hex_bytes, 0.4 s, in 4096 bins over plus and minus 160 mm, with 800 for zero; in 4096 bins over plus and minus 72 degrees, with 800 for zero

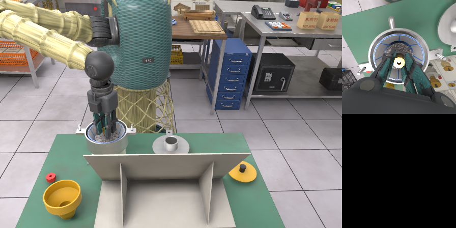R -194 569 719, 0 100 0, 91 0 -41, 24. Camera 728, 3 57 82, 100 -5 0

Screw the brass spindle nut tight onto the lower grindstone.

7FF80080580E809CF7FFF
